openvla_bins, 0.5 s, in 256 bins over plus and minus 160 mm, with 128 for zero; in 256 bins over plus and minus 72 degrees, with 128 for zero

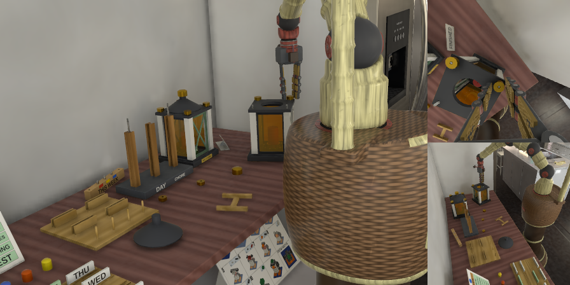R 290 -186 2021, 7 95 32, 95 -16 26, 34. Base. Camera 697, -7 -95 -31

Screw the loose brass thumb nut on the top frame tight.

128 128 128 122 49 102 65 128 128 128
